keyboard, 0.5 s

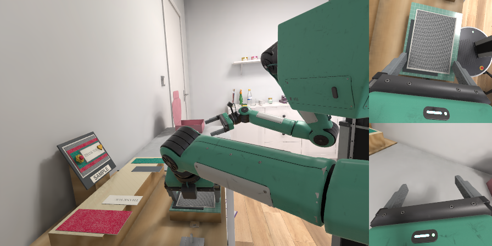R 124 248 1105, -96 28 -3, -14 -38 91, 110. L 8 303 506, 10 84 53, 98 -1 -17, 107. Base. Camera 354, -1 19 98, 100 7 0

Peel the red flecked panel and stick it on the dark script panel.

L> a19 r25 s10 q10 x7
